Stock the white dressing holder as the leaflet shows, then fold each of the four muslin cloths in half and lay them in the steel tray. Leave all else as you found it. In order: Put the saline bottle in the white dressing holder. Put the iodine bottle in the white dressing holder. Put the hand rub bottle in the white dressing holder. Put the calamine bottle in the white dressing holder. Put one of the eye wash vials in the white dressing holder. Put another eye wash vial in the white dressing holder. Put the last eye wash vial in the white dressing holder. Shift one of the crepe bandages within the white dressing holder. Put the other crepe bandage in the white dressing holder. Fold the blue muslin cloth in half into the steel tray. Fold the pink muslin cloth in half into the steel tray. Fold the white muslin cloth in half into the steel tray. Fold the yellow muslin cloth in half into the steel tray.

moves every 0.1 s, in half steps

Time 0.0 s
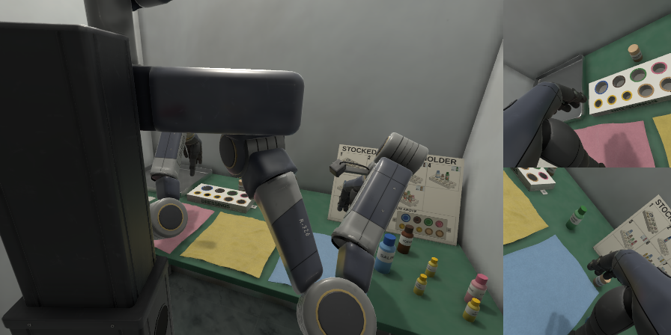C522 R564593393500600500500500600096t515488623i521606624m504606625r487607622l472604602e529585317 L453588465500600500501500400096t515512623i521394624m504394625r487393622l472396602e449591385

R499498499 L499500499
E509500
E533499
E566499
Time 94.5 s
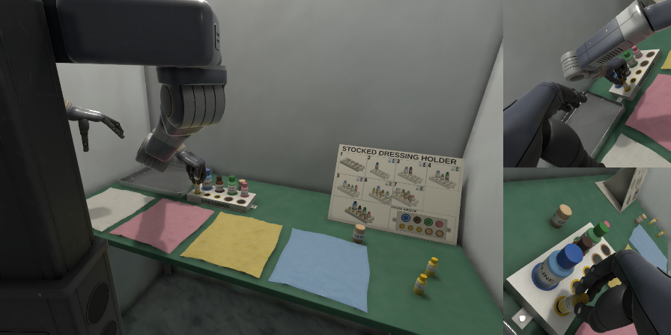C522 R446618502503600495600496492007t516534624i524556626m506556625r490543556l478541551e433565429 L375569469521597516425526440096t515512623i521394624m504394625r487393622l472396602e355590409

R502502498
R504504497
R504504497
R502504498
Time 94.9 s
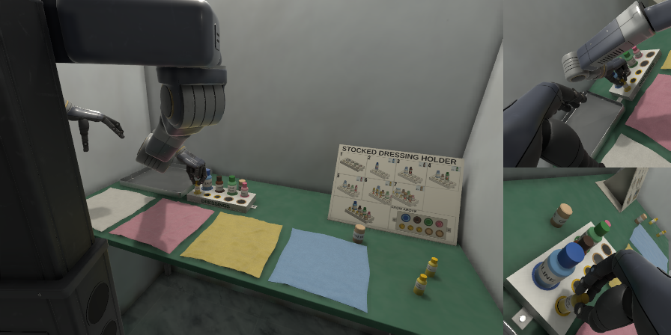C522 R446619501503600495600496492007t516534624i524556626m506556625r490543556l478541551e433565429 L375569469521597516425526440096t515512623i521394624m504394625r487393622l472396602e355590409

R502504498
R502504498
R502506498
hold
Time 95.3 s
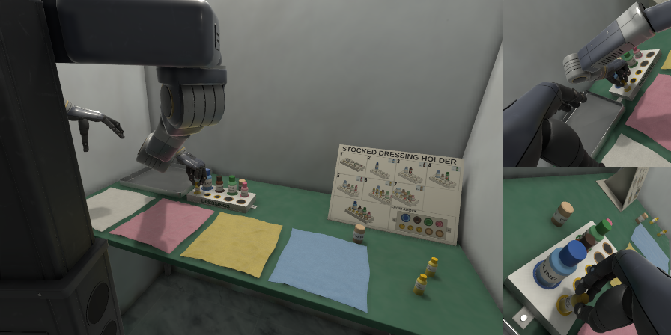C522 R446620501503600495600496492007t516534624i524556626m506556625r490543556l478541551e434565429 L375568469521597516425526440096t515512623i521394624m504394625r487393622l472396602e355590409

Rm500499500
hold
hold
R502502498
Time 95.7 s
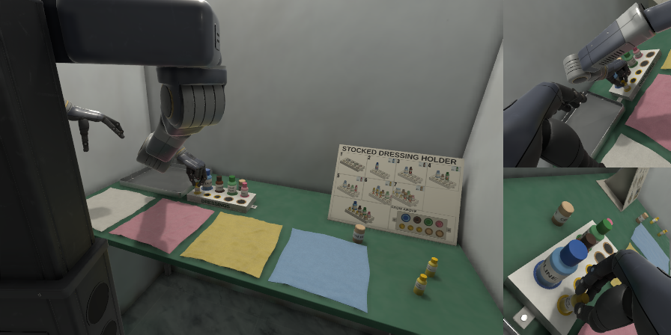C522 R446621502503600495600497492007t515534624i524557626m506556625r490543556l478541551e434565429 L375568469521597516425526440096t515512623i521394624m504394625r487393622l472396602e355590409

R502508500
R502510500
R502510498
R500510498
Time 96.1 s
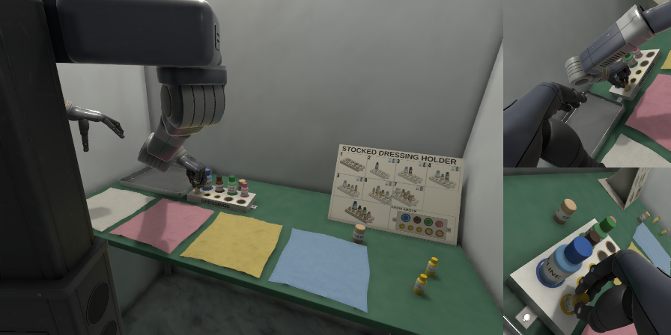C522 R446623502503600495600496492007t515534624i524557626m506556625r490543556l478541551e434565430 L375569469521597516425526440096t515512623i521394624m504394625r487393622l472396602e355590409

R502510498
R502510498
R502510498
R502504498
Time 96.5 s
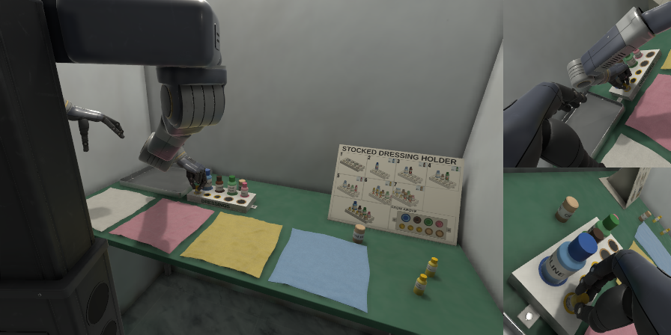C522 R446625502503600495600496492007t516534624i524556626m506556625r490543556l478541551e435564430 L375568468521597516425526440096t515512623i521394624m504394625r487393622l472396602e355590409

Rt501508498m500498499
R502504498t501510497i498492497m500497498
Rt501511497
hold
Rt501508498i499494498
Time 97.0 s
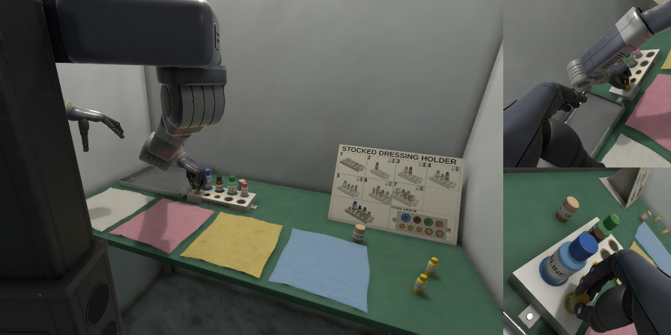C522 R446625502503600495600496492007t515534624i524556625m506556625r490543556l478541551e435564431 L375569468521597516425526440096t515512623i521394624m504394625r487393622l472396602e355590409

Rt501503499i500498499m500499500
Rt500499500i500501500m500501500
Rt500498500i500502500m500502500
Rt500497500i500504500m500504500
Rt500496500i500504500m500505500
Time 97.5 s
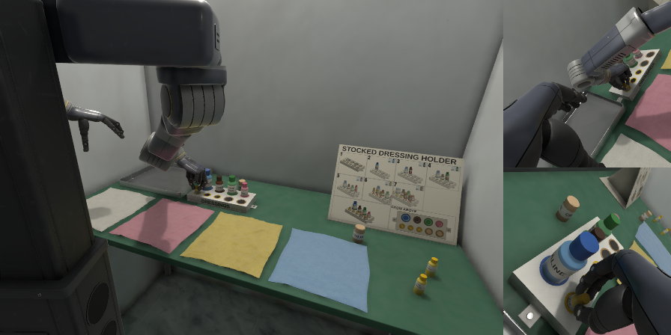C522 R446625502503600495600496492012t515531624i524558625m507558625r490543556l478541551e435564431 L375569469521597516425526440096t515512623i521394624m504394625r487393622l472396602e355590409

Rt500491500i499511500m500510501r500498503l500500503
Rt500493500i499509500r500499503l500499503
Rt500497500i500506500r500498506l501498506
Rt500501500i500501500r500499504
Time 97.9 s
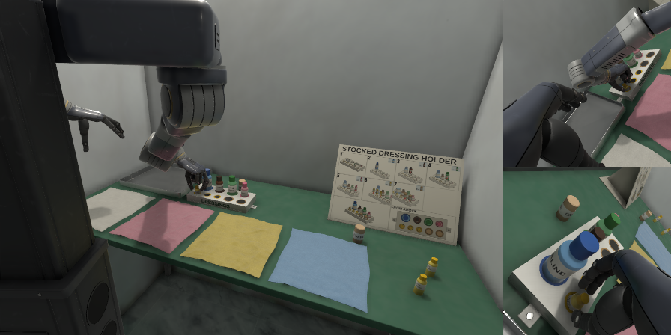C522 R446626502503600495600497492029t515524624i524568625m507568626r490541560l478540555e435564430 L375568469521597516425526440096t515512623i521394624m504394625r487393622l472396602e355590409

Rl500500503
Rr500500502l500500502
Rr500500502l500500502
Rr500500502
Rr500500502
R501496496
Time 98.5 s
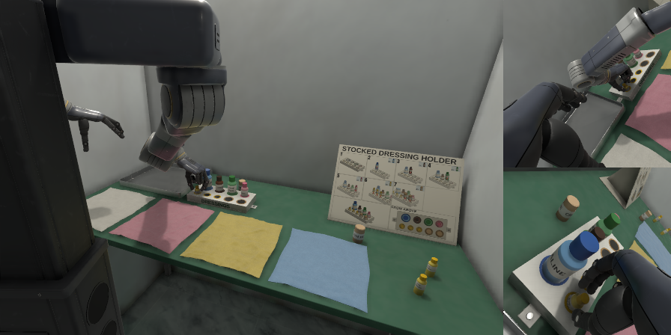C522 R446626502503600495600497492028t515525624i524568625m507568626r490541565l478539559e435564430 L375568469521597516425526440096t515512623i521394624m504394625r487393622l472396602e355590409

R503480493
R506462489
R517452474502500502500
R534450454505500503500e488542443
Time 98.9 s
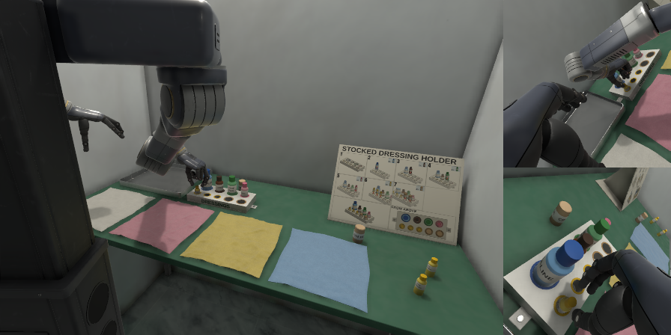C522 R447619499503600496600497492028t515525624i524568625m507568626r490541566l479539559e433568426 L375569469521597516425526440096t515512623i521394624m504394625r487393622l472396602e355590409

R553458438507498503500e499552433
R568466433507498503500
R579480439503496504500
R589492447500494500500
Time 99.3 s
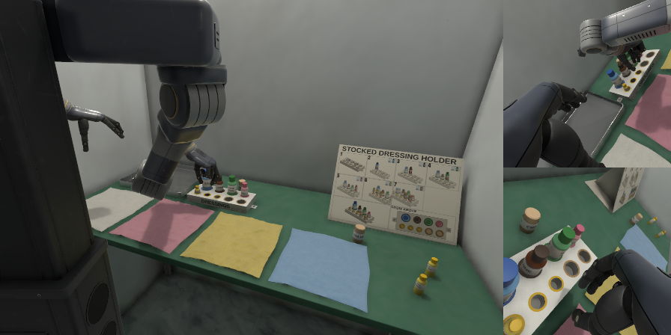C522 R461612486500600500600500494028t515525624i524568625m507568626r490541566l479539559e436580411 L375568468521597516425526440096t515512623i521394624m504394625r487393622l472396602e355589408

R592496453500492500500
R593496454500492500500
R590498453500494498500
R590498451500494498500
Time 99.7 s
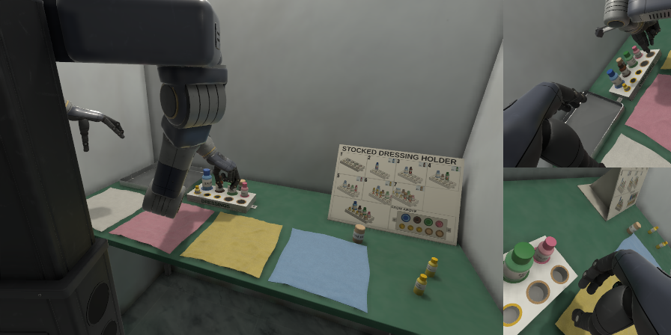C522 R481611476500600500600500500028t515525624i524568625m507568626r490541566l479539559e446588403 L375569469521597516425526440096t515512623i521394624m504394625r487393622l472396602e355589408

R590496451500492500500
R592498453500492500500
R592498453500492500500e531516471
R590498451500494500500
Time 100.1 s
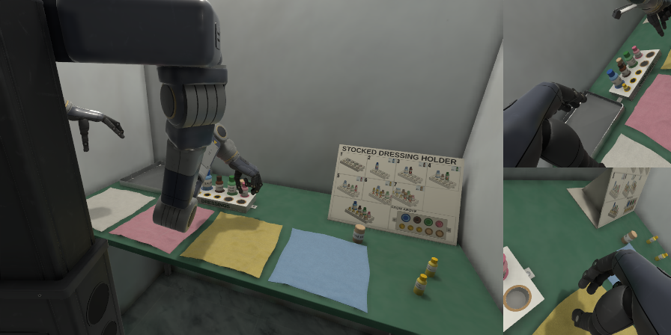C522 R501611466500600500600500506028t515525624i524568625m507568626r490541566l479539559e454592396 L375568469521597516425526440096t515512623i521394624m504394625r487393622l472396602e355589408

R588498449500496500500
R587498447
R584498444
R582500440
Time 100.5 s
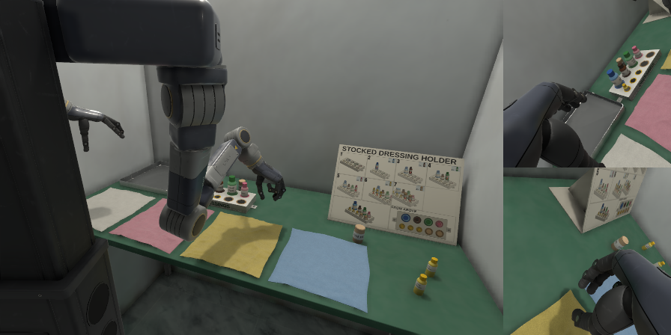C522 R520610454499600499600501508028t515525624i524568625m507568626r490541566l479539559e460594391 L375568469521597516425526440096t515512623i521394624m504394625r487393622l472396602e355589409

R581502438502502498500
R581500438
R584500440500504500500
R584500440
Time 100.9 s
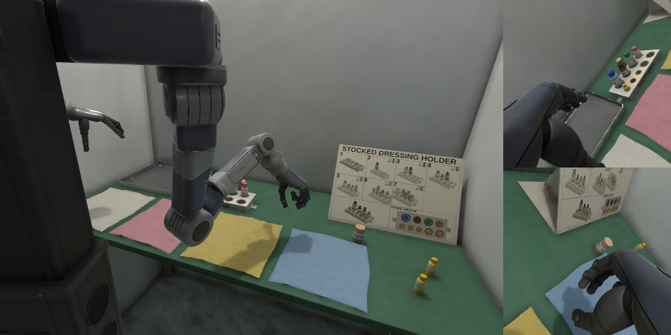C522 R538611441500600500600500506028t515525624i524568625m507568626r490541566l479539559e463595390 L375568468520597516425526440096t515512623i521394624m504394625r487393622l472396602e355589409

R582502440
R582500440500504498500
R582500440
R581500438
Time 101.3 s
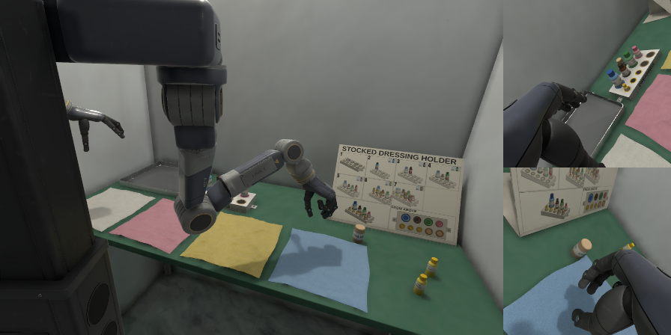C522 R557611428500600500600501504028t515525624i524568625m507568626r490541566l479539559e466593400 L375568469521597516425526440096t515512623i521394624m504394625r487393622l472396602e355589409

R581500438500502498500
R582500440502504498500
R582500440
R582500440500504498500
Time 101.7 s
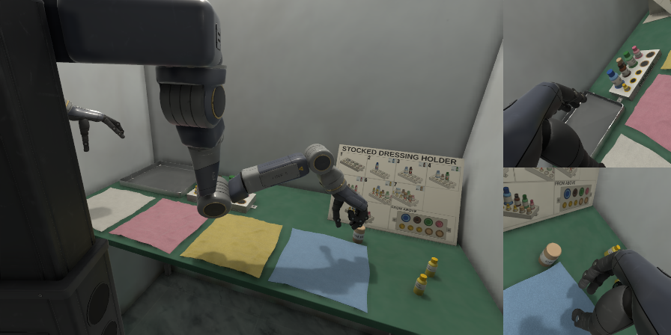C522 R575611415500600500600500502028t515525624i524568625m507568626r490541566l479539559e477589412 L375568469521597516425526440096t515512623i521394624m504394625r487393622l472396602e355589408

R579502439
R577504437500504500500
R574506434500506500500e576468513
R571506430500506498500e574470503
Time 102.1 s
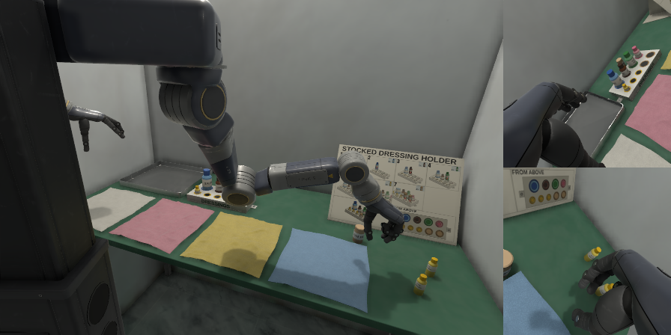C522 R592612401499600500600501498028t515525624i524568625m507568626r490541566l479539559e495582417 L375568469520597516425526440096t515512623i521394624m504394625r487393622l472396602e355589408

R569508429500508498500
R567508429500508498500
R564514434500506498500
R556522444500506500500
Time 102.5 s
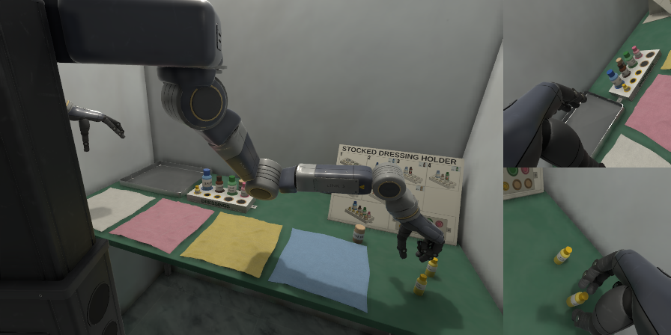C522 R608615385500600500600500493028t515525624i524568625m507568626r490541566l479539559e511576413 L375568468520597516424526440096t515512623i521394624m504394625r487393622l472396602e355590409

R536528466
R516530487
R502520500
R498506500
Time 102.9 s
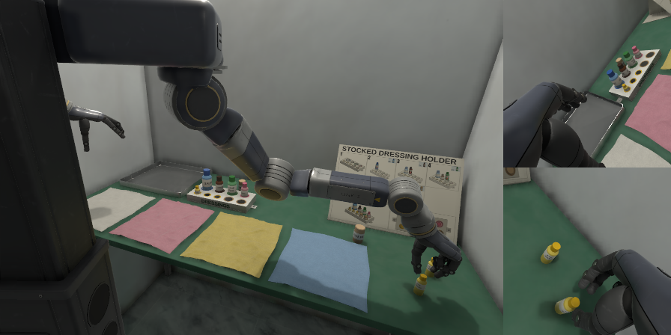C522 R613621381500600500600500491028t515525624i524568625m507568626r490541566l479539559e516574410 L375568468520597516424526440096t515512623i521394624m504394625r487393622l472396602e355590409

hold
hold
hold
hold
R496498501
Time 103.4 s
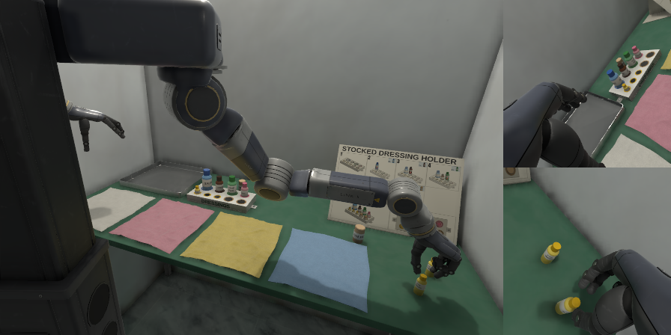C522 R613621381500600500600500491028t515525624i524568625m507568626r490541566l479539559e516574409 L375568468520597516424526440096t515512623i521394624m504394625r487393622l472396602e355590409

hold
R496498499
hold
hold
hold
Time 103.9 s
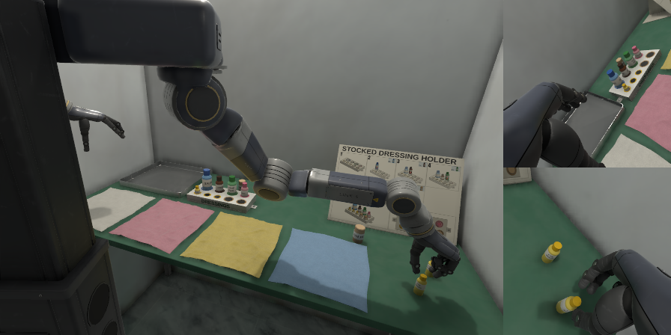C522 R612621381500600500600500491028t515525624i524568625m507568626r490541566l479539559e515575410 L375568469520597516424526440096t515512623i521394624m504394625r487393622l472396602e355590409

R498508498499500496500
R498518498498500492500
R498524498500500490500
R496522499500500490500
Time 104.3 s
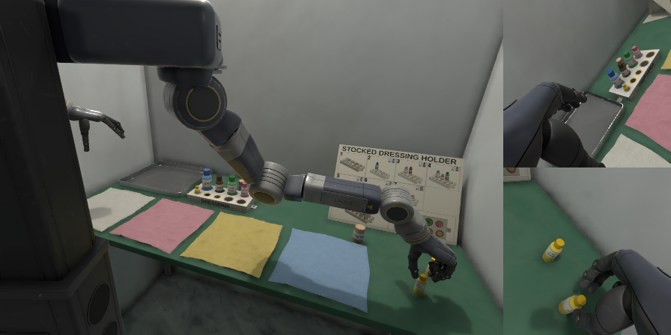C522 R613625381506600500599494491028t515525624i524568625m507568626r490541566l479539559e512577409 L375568469520597516424526440096t515512623i521394624m504394625r487393622l472396602e355590409

R496512499
hold
hold
Rt500504500i500496500m500495500
Rt500505500i500495500m500494500
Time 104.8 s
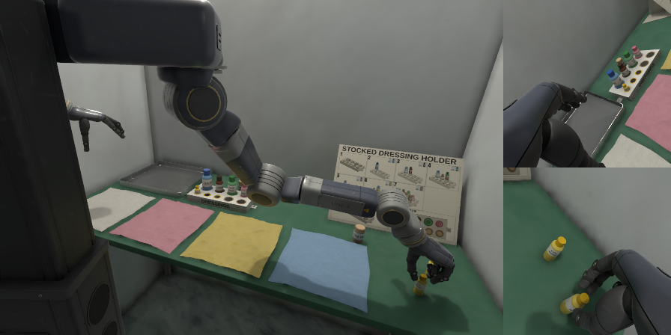C522 R612626381507600499599493491023t515527624i524566625m507566626r490541566l479539559e511578409 L375568469520597516424526440096t515512623i521394624m504394625r487393622l472396602e355590409

Rt500505500i500495500m500494500
Rt500504500i500495500m500494500
Rt500504500i500495500m500494500
Rt500504500i500495500m500494500
